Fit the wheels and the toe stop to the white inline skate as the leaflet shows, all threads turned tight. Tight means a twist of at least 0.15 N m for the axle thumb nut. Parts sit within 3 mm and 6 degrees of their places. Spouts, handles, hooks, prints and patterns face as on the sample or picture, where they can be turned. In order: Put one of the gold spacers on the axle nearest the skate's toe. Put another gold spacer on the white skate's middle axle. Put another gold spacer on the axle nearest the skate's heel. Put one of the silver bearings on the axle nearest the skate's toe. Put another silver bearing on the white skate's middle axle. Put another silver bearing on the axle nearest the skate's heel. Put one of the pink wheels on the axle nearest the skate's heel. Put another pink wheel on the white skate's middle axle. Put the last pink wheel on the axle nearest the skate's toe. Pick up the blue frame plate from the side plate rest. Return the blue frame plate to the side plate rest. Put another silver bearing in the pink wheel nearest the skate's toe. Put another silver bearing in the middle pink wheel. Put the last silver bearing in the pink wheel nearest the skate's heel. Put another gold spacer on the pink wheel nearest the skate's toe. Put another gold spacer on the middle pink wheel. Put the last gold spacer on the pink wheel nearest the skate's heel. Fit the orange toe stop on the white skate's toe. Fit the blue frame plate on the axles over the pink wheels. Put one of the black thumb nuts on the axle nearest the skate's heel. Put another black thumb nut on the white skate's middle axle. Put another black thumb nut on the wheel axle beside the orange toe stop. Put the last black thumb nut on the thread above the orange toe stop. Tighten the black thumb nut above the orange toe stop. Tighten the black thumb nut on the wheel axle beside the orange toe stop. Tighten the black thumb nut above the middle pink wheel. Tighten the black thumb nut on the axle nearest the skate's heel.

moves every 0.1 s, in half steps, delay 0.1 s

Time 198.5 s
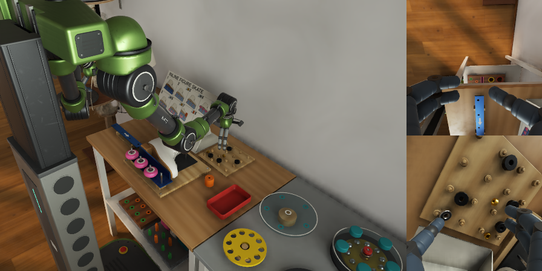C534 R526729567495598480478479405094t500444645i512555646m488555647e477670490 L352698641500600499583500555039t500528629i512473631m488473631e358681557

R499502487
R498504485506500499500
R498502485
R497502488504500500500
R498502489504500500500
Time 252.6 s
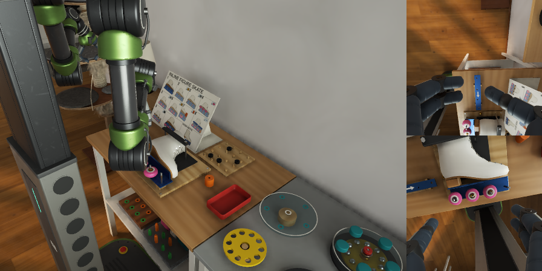C534 R437669523500600500556500417111t500435646i512563647m488563647e446641426 L356658637500600499584500555027t500522629i512478630m488478630e360638552

R646570465502518499500t500511500i500489500m500489500 L600590400497504499500i500504501m500504501
R647574467502518499500t500511500i500488500m500488500 L602594396497504499500t500496500i500504500m500505500
R649576470502518499500t500512500i500488500m500488500 L601594397t500492495i500506497m500507497
R647578471501518497500t500511500i500488500m500488500 L602596396498504497500t500499500i500502500m500502500
R650578472501518497500t500511500i500488500m500488500 L602594396t500494497i500505498m500504498
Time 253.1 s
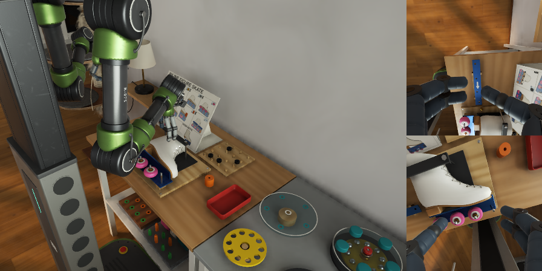C534 R465682516499600500546501411078t500451646i512546647m488547647e436640424 L376675618500600498585501553015t500516628i512484630m488484630e367643527

R649576470501516497500t500512500i500488500m500488500 L602596396498504497500t500503503i500499502m500498502
R648578469499516498500t500504500i500497500m500497500 L601594394
R640590471499516498500t500517496i500487498m500487498 L601596394499504498500
R625604474499514498500t500502500i500499500m500499500 L601596394498504497500m500499500
R594624481499512498500t500516497i500487498m500487498 L601596397
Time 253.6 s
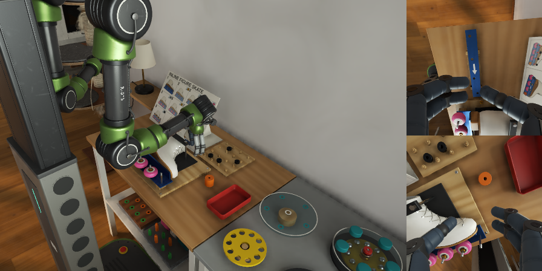C534 R497701511499600500535501406043t500470644i512530646m488530646e439643438 L399697596501600496586501551016t500517630i512485631m488484631e363641503

R564634486t500497502i500502501m500502501 L601596397498502497500
R535620492t500496501 L601596397498504497500
R516592495501502497500m500505501 L599596398
R505556497 L595600403498504497500
L586602411
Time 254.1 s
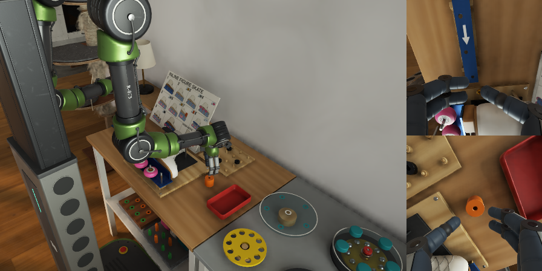C534 R508722508499600500531500405044t500469645i512530647m488530647e446643444 L417714577502600495587501549016t500517630i512484631m488484630e354640501

L566592432
L545574455
L523548476
hold
hold
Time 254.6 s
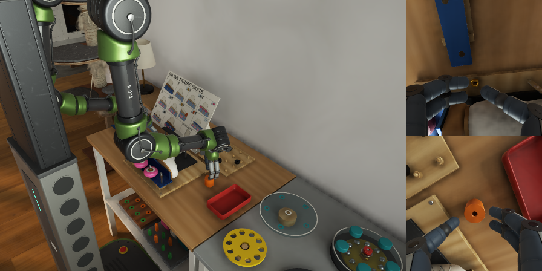C534 R508726508500600500530500405046t500468645i512531647m488531647e446643444 L430732565503600494588501548016t500517630i512484631m488484630e352641509

hold
hold
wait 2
R498498501
L498500501
hold
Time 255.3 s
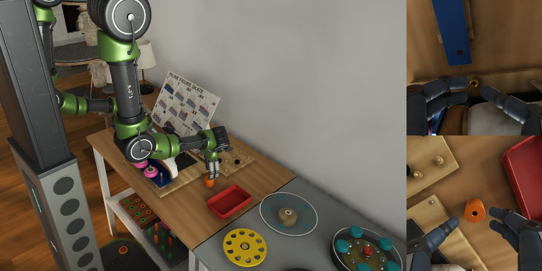C534 R508726508500600500530500405046t500468645i512531647m488531647e446643444 L430733564503600494588500548016t500517630i512484631m488484630e353641509

hold
hold
L504508495499498498500
L508518490496494498500
L510528486496492498500
L510532489496492498500
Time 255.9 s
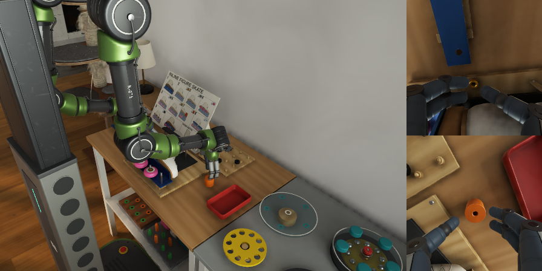C534 R508726509500600500530500405046t500468645i512531647m488531647e446643444 L431735564504600493587500549016t500517630i512484631m488484630e354641510

L506530491499494498500
L502528496
L498520497
L499510498
hold
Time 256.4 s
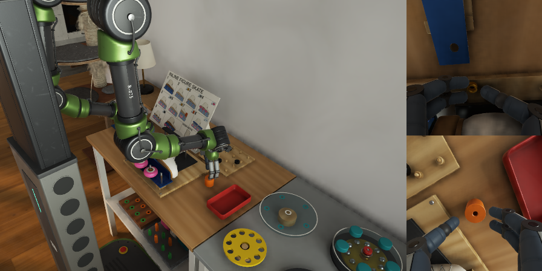C534 R508726509500600500530500405046t500468645i512531647m488531647e446643444 L432740563505600492585500552016t500517630i512484631m488484630e355642512

hold
Lt500495500i500505500m500504500
Lm500505500
Lt500495500i500505500
Lt500495500i500506500m500505500
Lt500495500i500505500m500505500
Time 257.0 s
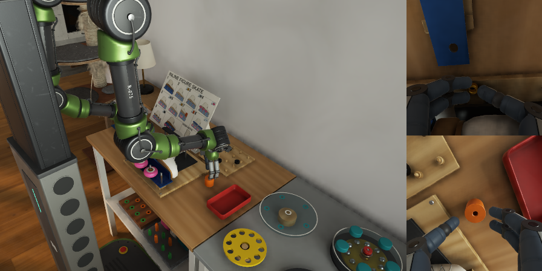C534 R508726509500600500530500405046t500468645i512531647m488531647e446643444 L432740563505600492585500552007t500513630i512489631m488488630e355642512

Lt500499500i500501500m500501500
Lt500498498i500501498m500502498
Lt500497497i500502498
Lm500503498
Lt500497498
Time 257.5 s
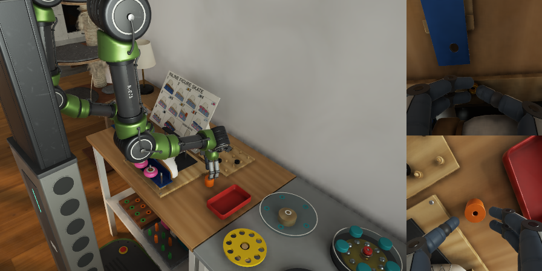C534 R508726509500600500530500405046t500468645i512531647m488531647e446643444 L432740563505600492585500552004t500511629i512491631m488489631e355642512

hold
L499502498
hold
hold
hold
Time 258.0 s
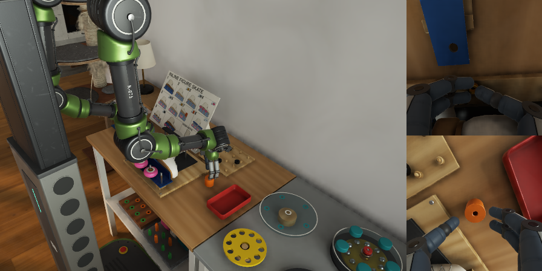C534 R508726509500600500530500405046t500468645i512531647m488531647e446643444 L432740563505600492585500552003t500510628i512491630m488489631e355642512

L497494499t500499500m500504498
L497486499
L497476499
L499472498
L499476498t500498500
hold
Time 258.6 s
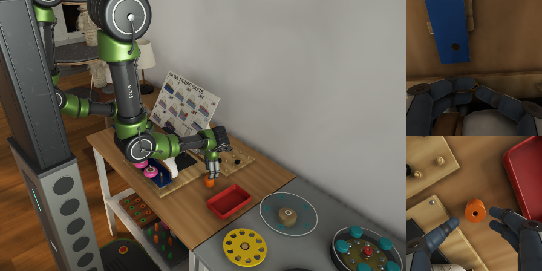C534 R508726509500600500530500405046t500468645i512531647m488531647e446643444 L432738563505600492585500552002t500510629i512492630m488490630e354641511

hold
Lt500497499i500501500
hold
hold
L494484506499506498500i500502499m500503498
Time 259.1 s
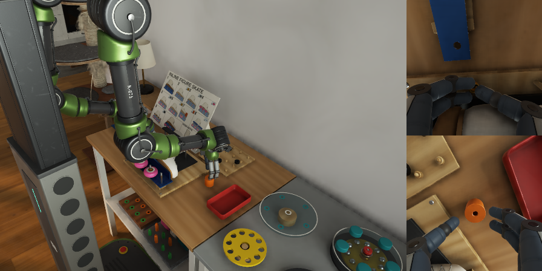C534 R508726509500600500530500405046t500468645i512531647m488531647e446643444 L432736563505600492585500552001t500510630i512492630m488491630e354641511

L486468511502514499500
L476442508504526500500
L470424498508540502500
L465410477512556504500
L461408461512572504500
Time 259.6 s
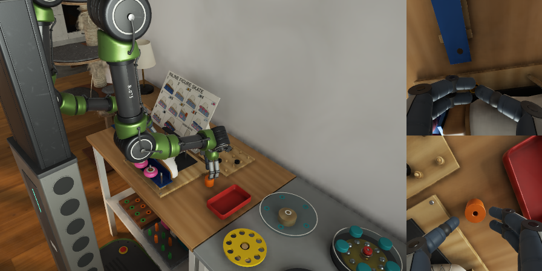C534 R508726509500600500530500405046t500468645i512531647m488531647e446643444 L429729564504600494591499542001t500510630i512493630m488491630e351640507

L461424442511584503500
L466444431507590503500
L469466425503594501500t500496497i500501500m500503499
L473476423500594500500
L473484423499594498500
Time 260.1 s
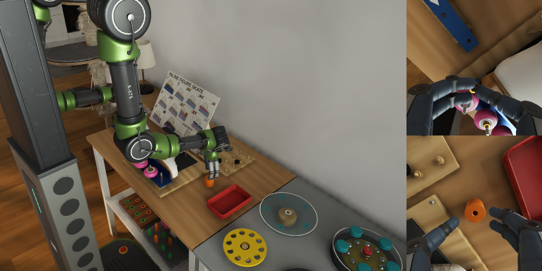C534 R508726508500600500530500405046t500468645i512531647m488531647e446643444 L422714552499600500598500481001t500510630i512493630m488491630e343637499

L474488424499592498500
L478500436500576500500
L484510451500558500500
L489514471498534501500
L493510485
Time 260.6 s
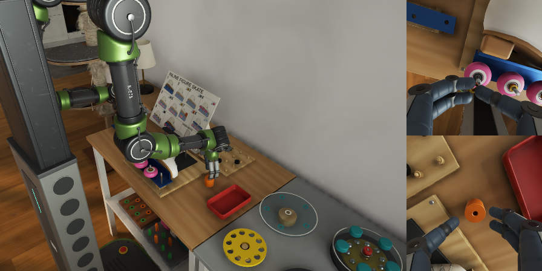C534 R508726508500600500530500405046t500468645i512531647m488531647e446643444 L418714539500600501575500434001t500510629i512493630m488490630e339636499

hold
hold
hold
L506508499
L512516497
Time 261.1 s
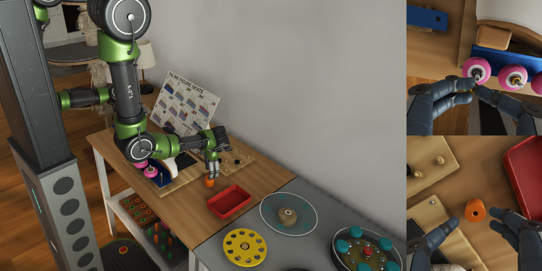C534 R508726509500600500530500405046t500468645i512531647m488531647e446643444 L417715538499600500572500430001t500510629i512493630m488490630e339636500

L512522497
L509522499
L503524498
L499528498
L499534498
